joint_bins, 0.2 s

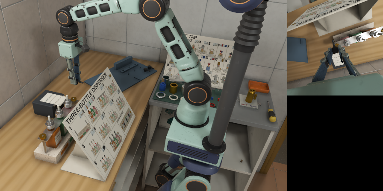R joints -8 28 -6 82 3 71 1, 561 37 1097, -3 0 -100, -1 100 0, 24. Torso joints 391. Base. Camera -11 902 1722, 23 -79 -57, -95 -32 7

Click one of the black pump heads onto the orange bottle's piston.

113 134 133 113 125 137 143 27 128 128 128 128
